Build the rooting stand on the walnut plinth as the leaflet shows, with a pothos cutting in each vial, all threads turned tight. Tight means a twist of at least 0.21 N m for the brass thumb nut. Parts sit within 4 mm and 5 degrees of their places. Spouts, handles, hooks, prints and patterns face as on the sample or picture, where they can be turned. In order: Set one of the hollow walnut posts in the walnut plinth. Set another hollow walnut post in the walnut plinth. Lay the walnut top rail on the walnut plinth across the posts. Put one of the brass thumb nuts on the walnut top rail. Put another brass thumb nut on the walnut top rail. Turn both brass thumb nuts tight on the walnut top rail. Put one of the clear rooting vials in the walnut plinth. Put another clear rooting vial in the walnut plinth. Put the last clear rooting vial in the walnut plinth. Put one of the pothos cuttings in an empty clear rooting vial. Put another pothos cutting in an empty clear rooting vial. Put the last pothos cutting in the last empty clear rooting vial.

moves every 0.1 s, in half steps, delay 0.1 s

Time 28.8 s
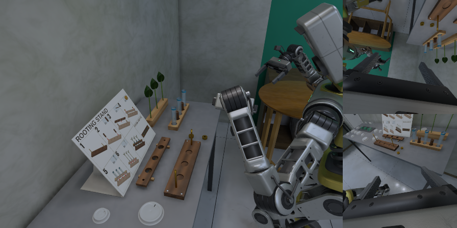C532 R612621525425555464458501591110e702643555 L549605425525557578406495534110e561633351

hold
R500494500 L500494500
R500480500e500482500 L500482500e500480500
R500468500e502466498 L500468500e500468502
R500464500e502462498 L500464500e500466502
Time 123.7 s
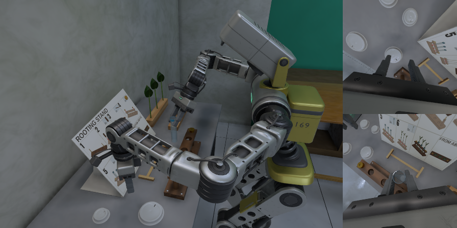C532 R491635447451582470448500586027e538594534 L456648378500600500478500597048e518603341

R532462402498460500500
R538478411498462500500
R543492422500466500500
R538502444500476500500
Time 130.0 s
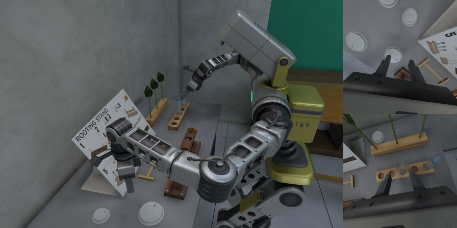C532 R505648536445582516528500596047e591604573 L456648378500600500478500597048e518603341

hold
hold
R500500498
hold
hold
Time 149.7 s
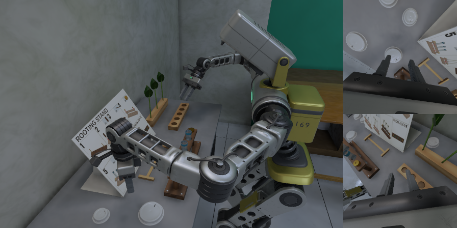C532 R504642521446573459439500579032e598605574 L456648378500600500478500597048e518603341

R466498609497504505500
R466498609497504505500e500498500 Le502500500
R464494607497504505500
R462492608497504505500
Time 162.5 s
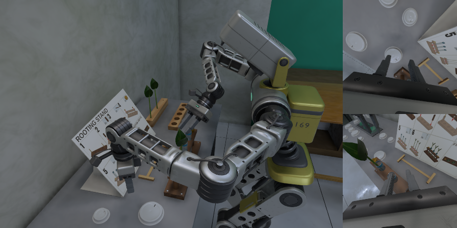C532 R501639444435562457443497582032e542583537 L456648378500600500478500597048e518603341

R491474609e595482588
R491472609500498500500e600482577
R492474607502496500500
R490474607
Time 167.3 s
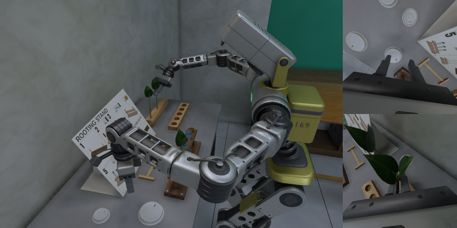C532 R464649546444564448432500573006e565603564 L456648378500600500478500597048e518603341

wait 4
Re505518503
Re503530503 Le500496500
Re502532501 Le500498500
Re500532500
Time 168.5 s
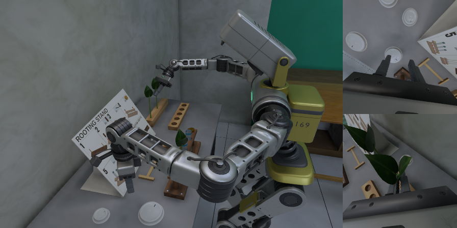C532 R464649546444564448432500573006e566613564 L456648378500600500478500597048e518603341

Re497532495
R500500500e496532493
R500496500e496526493
R500490500
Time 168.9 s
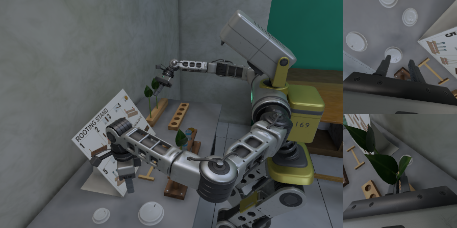C532 R464649546444564448432500573006e565620563 L456648378500600500478500597048e518603341

R500470500
R500446500
R501430498
R504426491
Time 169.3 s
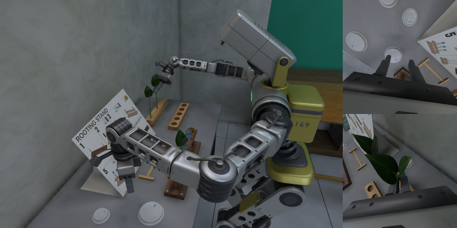C532 R464643546444564448432500573006e565619563 L456648378500600500478500597048e518603341

R514442472
R527466448
R538490427
R543504412
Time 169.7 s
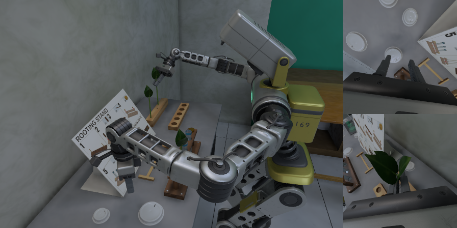C532 R467631540444564448432500573006e567615565 L456648378500600500478500597048e518603341

R542508402
R539504396
R535496395
R532492394
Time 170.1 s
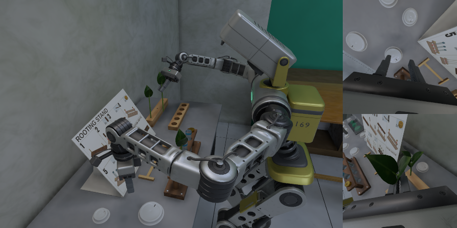C532 R475632520444564448432500573006e573616568 L456648378500600500478500597048e518603341

R528486393
R526482393
R522478394
R518476395498498500497
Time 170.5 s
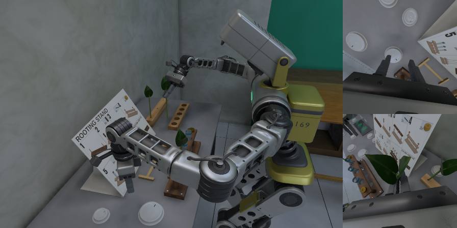C532 R481629497444564448432499573006e569614566 L456648378500600500478500597048e518603341

R516472395
R516470395
R519468397500500500508e440470457
R523470398
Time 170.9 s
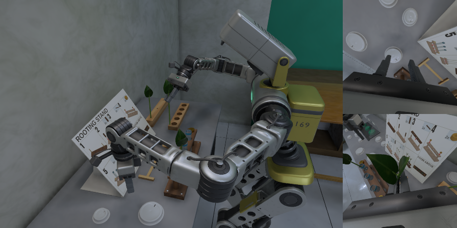C532 R485623475444564447432500573005e557611559 L456648378500600500478500597048e518603341

R527470397
R529470398
R536470401
R543472403
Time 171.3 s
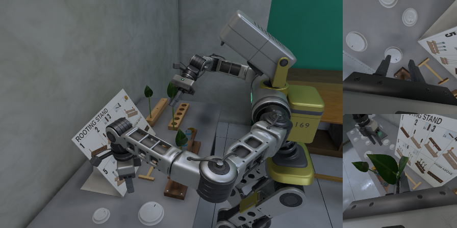C532 R490617453444564448432499573005e545604547 L456648378500600500478500597048e518603341

R544474416498500500500
R543478428
R532484451
R518492473
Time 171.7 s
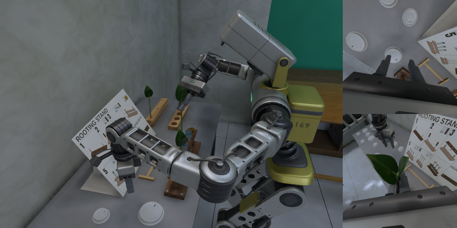C532 R499611435443563447432500573005e537597533 L456648378500600500478500597048e518603341

R508498492
hold
R500500500
hold
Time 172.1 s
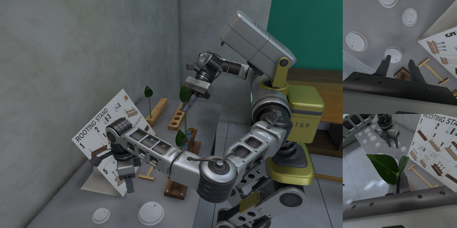C532 R502610431443563447432500573005e535595530 L456648378500600500478500597048e518603341

hold
R497504495502500501500
R495512489504500501500
R495524487507500503500
R495536489
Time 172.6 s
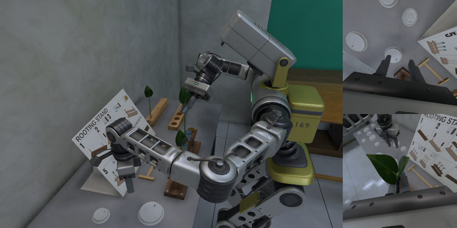C532 R501612430443564449432498573005e535595529 L456648378500600500478500597048e518603341

R497550495502500501500
R500560498e497530507
R500568500e499530504
R500572502
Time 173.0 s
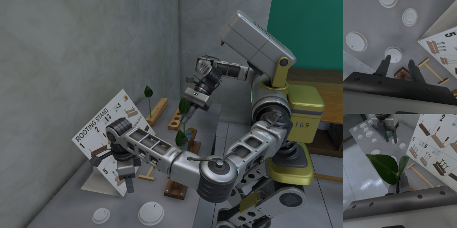C532 R501623429442564450432496573005e534600527 L456648378500600500478500597048e518603341

R500572502
R500570500
R500566500
R500556500
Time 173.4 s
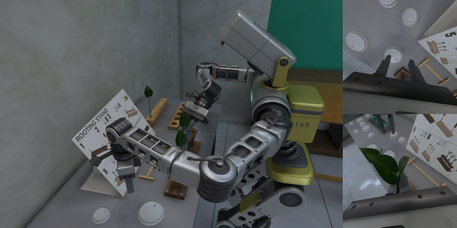C532 R501639429442564450432496573005e534608528 L456648378500600500478500597048e518603341

R500538500
R500520500
R500508500
hold
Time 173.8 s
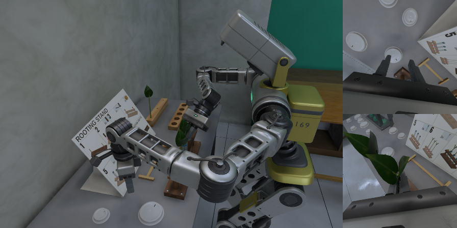C532 R501645429442564450432496573005e534614529 L456648378500600500478500597048e518603341

hold
R500502500500500500527
hold
hold
hold
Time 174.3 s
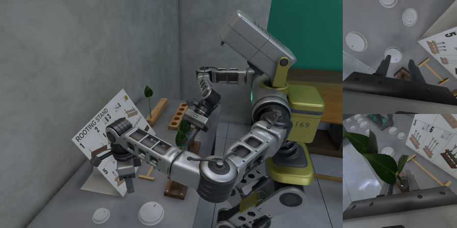C532 R501646429442564450432496573032e534615529 L456648378500600500478500597048e518603341

hold
hold
R502498501
R505494505
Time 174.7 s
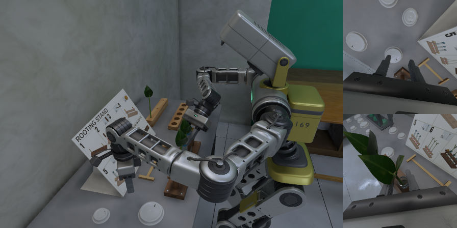C532 R501646429442564450432496573032e534615529 L456648378500600500478500597048e518603341

R516482515
R530466530e511470530
R537460551e523468552
R532466573500498498500e541478570
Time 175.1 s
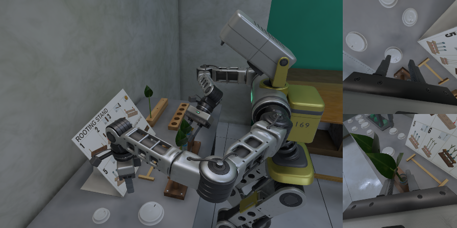C532 R504642432442564449432496573032e535612532 L456648377500600500478500597048e518603341

R517480590500496498500e561490592 Le498500500
R500492603e580494602
R485502608500494498500
R472500607
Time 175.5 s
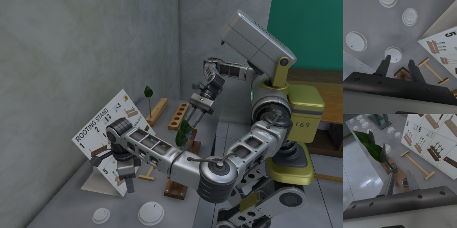C532 R508637450443564448430497572032e548609550 L456648378500600500478500597048e518604341

R466502607500494500500
R461502604500494500500
R455502603500494500500
R453502604500494500500
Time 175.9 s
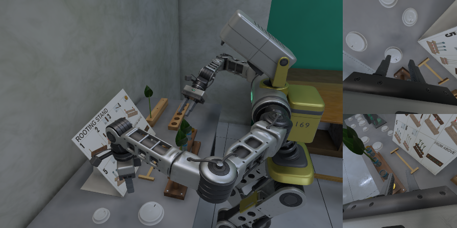C532 R502637473446564445427498569032e567609565 L456648378500600500478500597048e518603341

R452502602500496498500
R449502598500496498500
R445502595500494500500
R443504596500494500500
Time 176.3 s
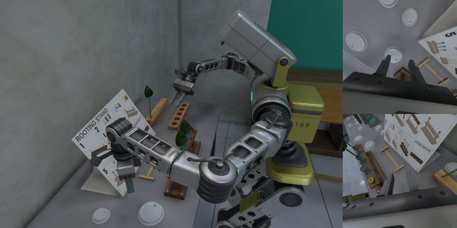C532 R491637495449565443425499566032e576610569 L456648378500600500478500597048e518603341

R440502592500494500500
R435502591500494500500e471500488
R432500586500494500500e459502481
R433500582e451502477
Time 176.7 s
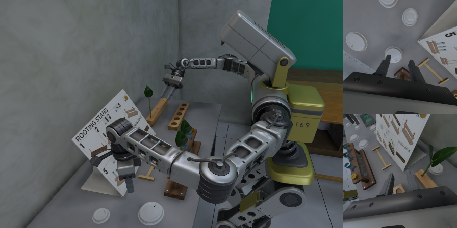C532 R478638515452564440422500563032e573612568 L456648378500600500478500597048e518604341

R439508562500498500500
R445516536502498500500
R460518512
R477516499
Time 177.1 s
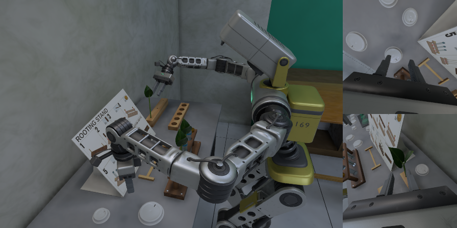C532 R466639527454564439420501560032e562613562 L456648378500600500478500597048e518604341

R491510496
R496504499500500500500
hold
R500500500
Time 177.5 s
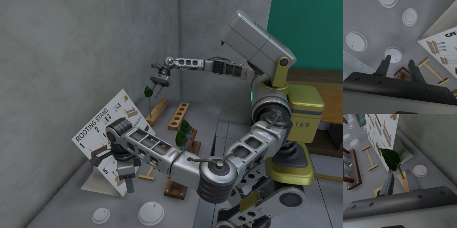C532 R462642527454565439420500560032e559614560 L456648378500600500478500597048e518603341

hold
hold
hold
R498502499500500500497
R496506493500500500496
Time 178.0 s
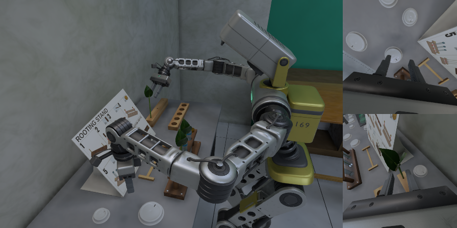C532 R462642527454565439420500560032e559614560 L456648378500600500478500597048e518603341

R490516484500500500497
R484526477
R481530474500500500497
R481528474
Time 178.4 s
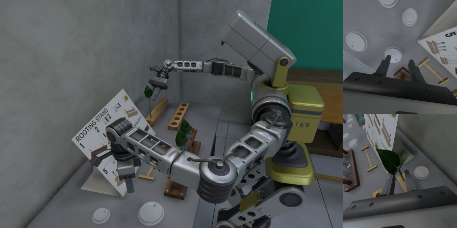C532 R460646524454565439420500560023e557615559 L456648378500600500478500597048e518603341

R485520481500500500497
R491510490
R497504497500500502497
hold
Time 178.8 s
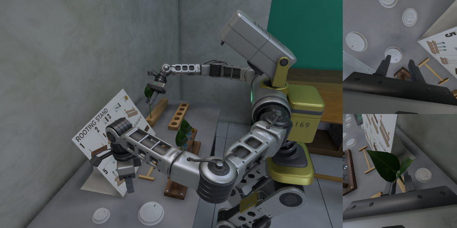C532 R457649520454565439420500560017e554617556 L456648378500600500478500597048e518603341

R500500502
R500500502500500500497
hold
R500500500500500500497
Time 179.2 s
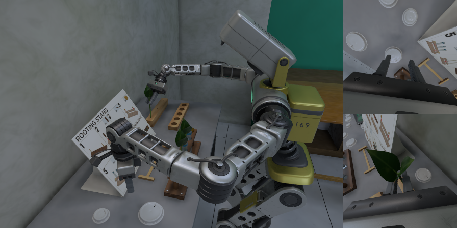C532 R457649520454564439420500560014e555617556 L456648378500600500478500597048e518603341

hold
R500500500500500500497
hold
R500500500500500500497
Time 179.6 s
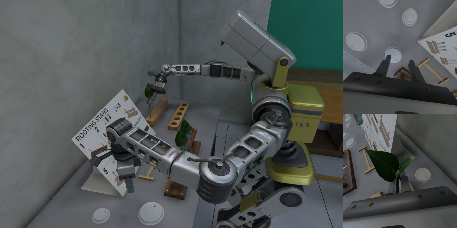C532 R457649520454564439420500560007e555617556 L456648378500600500478500597048e518603341

hold
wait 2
R500494500
R500484500500500500508
R500462500
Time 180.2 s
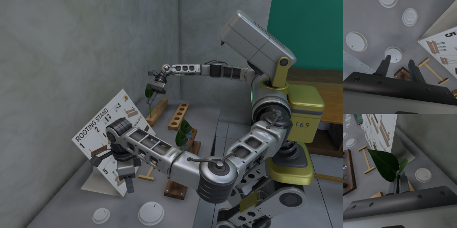C532 R457649520454564439420500560005e555617556 L456648378500600500478500597048e518603341

R500442500
R503426495
R509426487
R526440469
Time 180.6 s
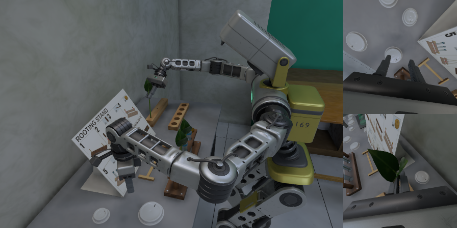C532 R457638520454564439420500560005e554612556 L456648378500600500478500597048e518603341

R539458450
R553474430
R559482418500500498500
R561484411e526480516
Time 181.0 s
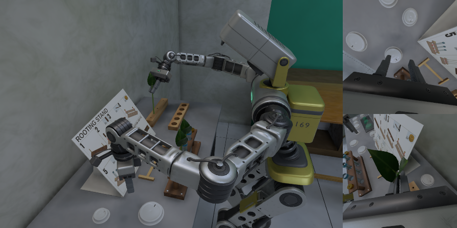C532 R465628510454564439420499560005e559608560 L456648378500600500478500597048e518603341

R561480410
R561478411
R559474412
R557472412
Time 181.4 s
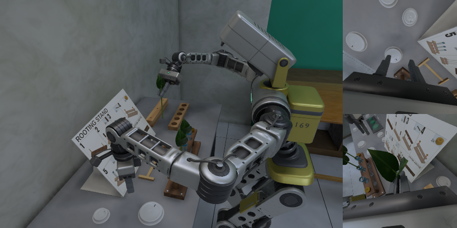C532 R478624491454565439420500560005e563604563 L456648378500600500478500597048e518604341

R559472412
R561472411
R562472415
R563470417501498498500
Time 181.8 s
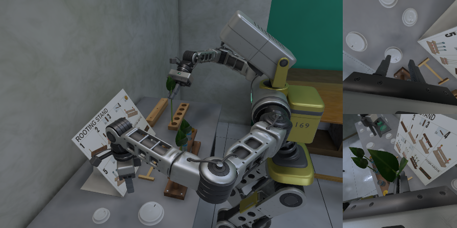C532 R491618473454565439420500560005e561598561 L456648378500600500478500597048e518604341

R561472420
R557476427
R548480441
R532486464
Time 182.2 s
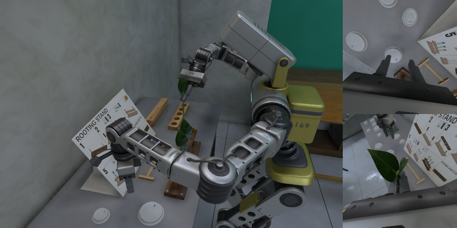C532 R503612456455566440420500560005e556589555 L456648378500600500478500597048e518604341

R516492482
hold
R501500498
R500500500
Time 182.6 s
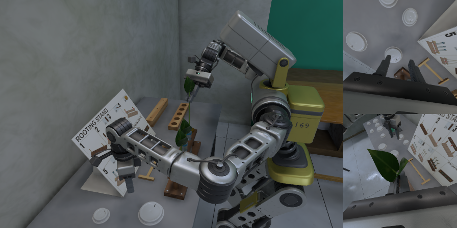C532 R508610451455565439420500560005e554586552 L456648378500600500478500597048e518604341

hold
hold
R499506496502502501500
R498512492505502503500
R500526490505500503500e492494492
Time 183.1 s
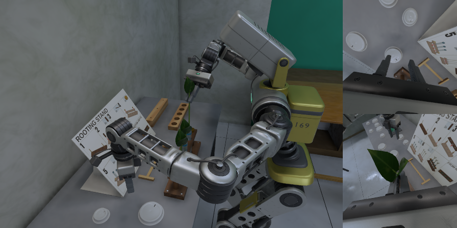C532 R508611450454566441420499560005e553586552 L456648378500600500478500597048e518604341

R498538492503498503500
R499552496
R500562500
R500566500
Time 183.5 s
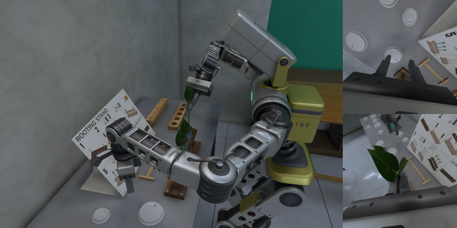C532 R508620449453566441420496560005e552587551 L456648378500600500478500597048e518603341

R500570500
R500572500e492536500
R500572500
R500564500
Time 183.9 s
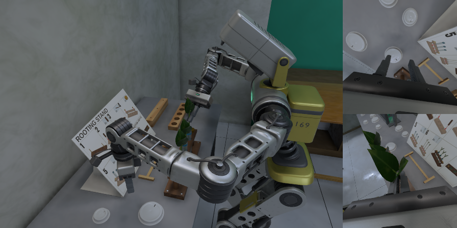C532 R508635449453566441420496560005e550596551 L456648378500600500478500597048e518603341

R500556502
R500538502
R500520500
R500506500
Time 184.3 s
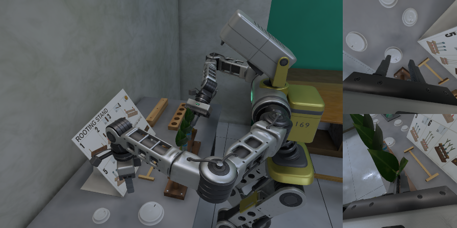C532 R508645449453566441420496560005e549604551 L456648378500600500478500597048e518603341

hold
hold
R500500500502502500527
hold
R500500500500500500500
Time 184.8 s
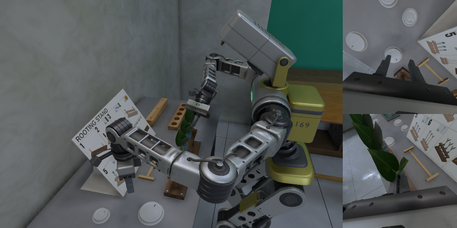C532 R508646449453566442420496560009e549604551 L456648378500600500478500597048e518603341

R500500500
hold
hold
R502498501
